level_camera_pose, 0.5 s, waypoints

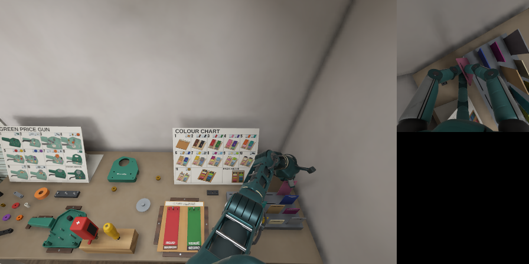R 403 700 431, 43 90 -3, -79 36 -50, 4, tips 0 -10 153, 11 6 153, -7 4 153. Base. Head -55 43. Camera 841, 0 68 73, 100 0 0
R601675358543590497421536450004t500500500i500500500m500500500 B500500500 E500500

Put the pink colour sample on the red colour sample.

R594661356529595509408530473045t500535475i460477461m537478461 E501500
